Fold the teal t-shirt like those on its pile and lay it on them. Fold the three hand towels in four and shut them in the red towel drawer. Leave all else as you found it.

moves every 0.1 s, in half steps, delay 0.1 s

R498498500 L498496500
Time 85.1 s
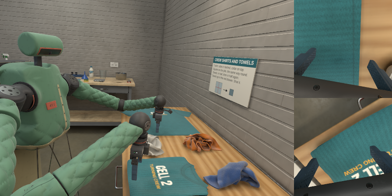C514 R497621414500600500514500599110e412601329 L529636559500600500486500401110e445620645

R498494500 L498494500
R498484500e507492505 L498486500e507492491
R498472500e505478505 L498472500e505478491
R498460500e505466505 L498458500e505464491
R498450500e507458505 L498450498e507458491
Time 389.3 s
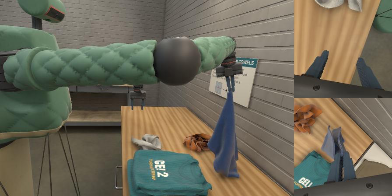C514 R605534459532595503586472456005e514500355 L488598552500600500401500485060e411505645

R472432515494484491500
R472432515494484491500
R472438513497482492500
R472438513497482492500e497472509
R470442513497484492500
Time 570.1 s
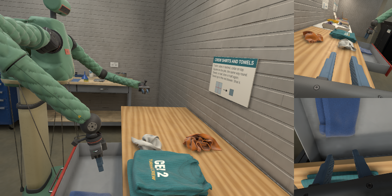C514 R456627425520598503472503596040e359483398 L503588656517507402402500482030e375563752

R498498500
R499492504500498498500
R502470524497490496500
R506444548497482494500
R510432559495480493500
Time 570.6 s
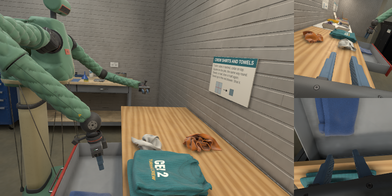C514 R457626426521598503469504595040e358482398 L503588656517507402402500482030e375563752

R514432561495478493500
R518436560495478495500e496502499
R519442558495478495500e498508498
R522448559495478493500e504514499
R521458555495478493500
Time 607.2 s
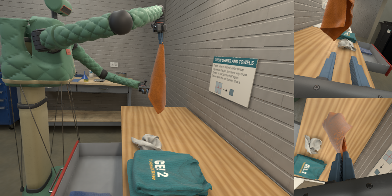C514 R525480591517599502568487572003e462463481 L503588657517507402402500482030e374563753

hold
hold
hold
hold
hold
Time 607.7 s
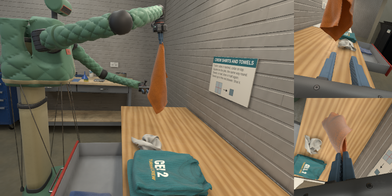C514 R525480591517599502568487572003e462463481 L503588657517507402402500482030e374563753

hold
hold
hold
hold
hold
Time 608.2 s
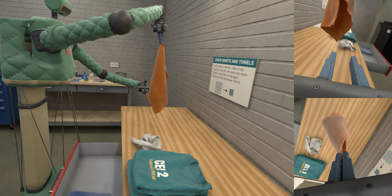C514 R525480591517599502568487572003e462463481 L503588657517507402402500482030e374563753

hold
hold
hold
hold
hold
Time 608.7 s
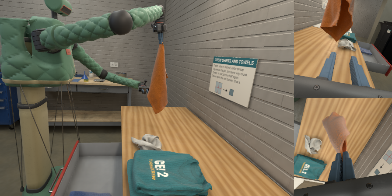C514 R525480591517599502568487572003e462463481 L503588657517507402402500482030e374563753

hold
hold
hold
hold
hold
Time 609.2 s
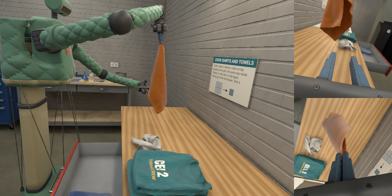C514 R525480591517599502568487572003e462463481 L503588657517507402402500482030e374563753

hold
hold
hold
hold
hold
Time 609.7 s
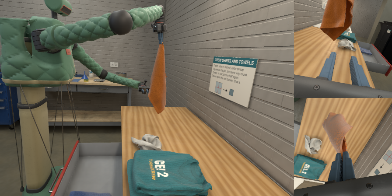C514 R525480591517599502568487572003e462463481 L503588657517507402402500482030e374563753

hold
hold
hold
hold
hold
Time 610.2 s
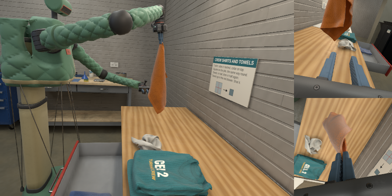C514 R525480591517599502568487572003e462463481 L503588657517507402402500482030e374563753

hold
hold
hold
hold
hold
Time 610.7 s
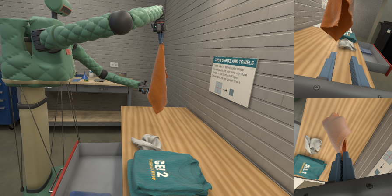C514 R525480591517599502568487572003e462463481 L503588657517507402402500482030e374563753

hold
hold
hold
hold
hold
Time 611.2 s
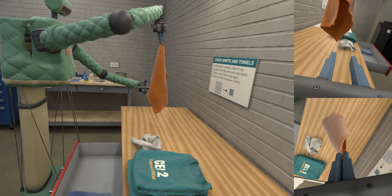C514 R525480591517599502568487572003e462463481 L503588657517507402402500482030e374563753

hold
hold
hold
hold
hold
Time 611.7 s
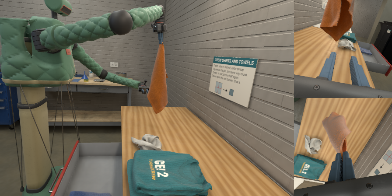C514 R525480591517599502568487572003e462463481 L503588657517507402402500482030e374563753

hold
hold
hold
hold
hold
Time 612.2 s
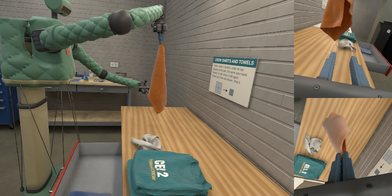C514 R525480591517599502568487572003e462463481 L503588657517507402402500482030e374563753

hold
hold
hold
hold
hold
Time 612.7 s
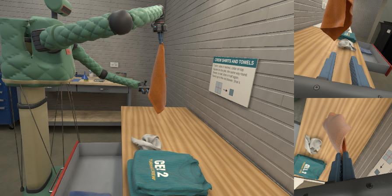C514 R525480591517599502568487572003e462463481 L503588657517507402402500482030e374563753

hold
hold
hold
hold
hold
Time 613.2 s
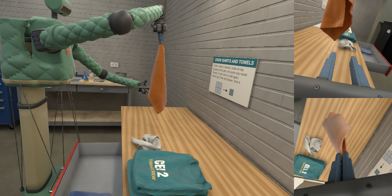C514 R525480591517599502568487572003e462463481 L503588657517507402402500482030e374563753

hold
hold
hold
hold
hold
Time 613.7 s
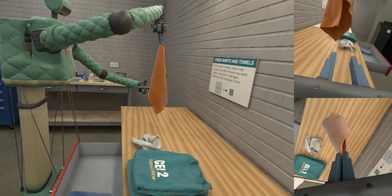C514 R525480591517599502568487572003e462463481 L503588657517507402402500482030e374563753

hold
hold
hold
hold
hold
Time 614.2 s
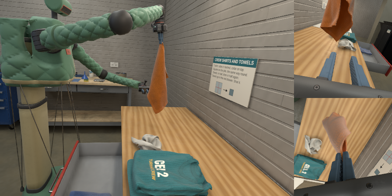C514 R525480591517599502568487572003e462463481 L503588657517507402402500482030e374563753

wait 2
L501492482498492498505e500530478
L503488465496484499503e489550467
L503488455496480499500e486558462
L505484457495480497500e488554461
L505486457495480497500e492546465
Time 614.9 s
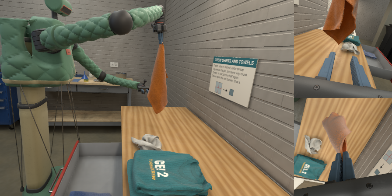C514 R525480591517599502568487572003e461463481 L503587651526505404403500474033e370570749

L505486457495480497504e497534470
L508486460496480499500e502524475
L506486459496480499505e502524475
L506486459495480497500e504524473
L504486459495480497500e506524473
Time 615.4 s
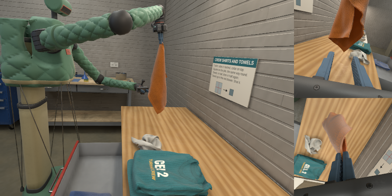C514 R525480591517599502568487572003e462463481 L506584641543501410410501457038e367578744

L504486459495482497500e508524472
L504488459496482499504
L506484459496480499500
L506486461495480497500
L504486461495480497500
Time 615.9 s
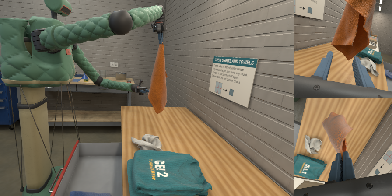C514 R525480591517599502568487572003e462463481 L507581631558496418418500442042e366582740

L504488459495480497503
L504486459496480499500
L502488463496482499500
L501488480
L498494490500496498500
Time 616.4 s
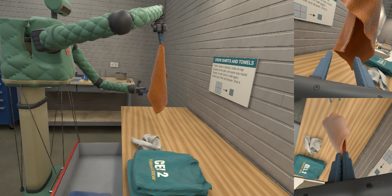C514 R525480591517599502568487572003e462463481 L509578621571492430430499429045e368586734

hold
hold
hold
hold
hold
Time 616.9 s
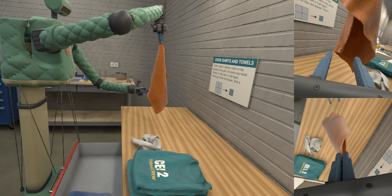C514 R525480591517599502568487572003e462463481 L509578620572491431431500428045e368587734

hold
hold
hold
hold
hold
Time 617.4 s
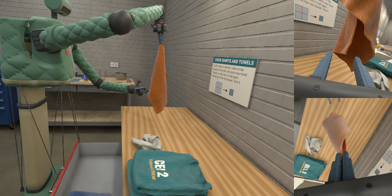C514 R525480591517599502568487572003e462463481 L509578620572491431431500428045e368587734

hold
hold
hold
hold
hold
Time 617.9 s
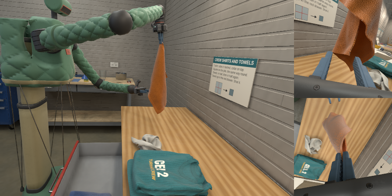C514 R525480591517599502568487572003e462463481 L509578620572491431431500428045e368587734

hold
hold
hold
hold
hold
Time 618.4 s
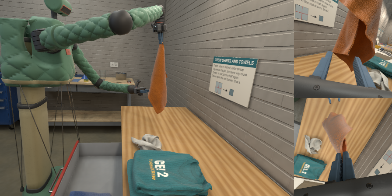C514 R525480591517599502568487572003e462463481 L509578620572491431431500428045e368587734

hold
hold
hold
hold
hold
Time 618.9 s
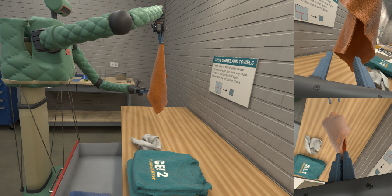C514 R525480591517599502568487572003e462463481 L509578620572491431431500428045e368587734

hold
hold
hold
hold
hold
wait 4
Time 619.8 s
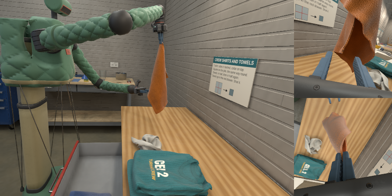C514 R525480591517599502568487572003e462463481 L509578620572491431431500428045e368587734

hold
hold
hold
hold
hold
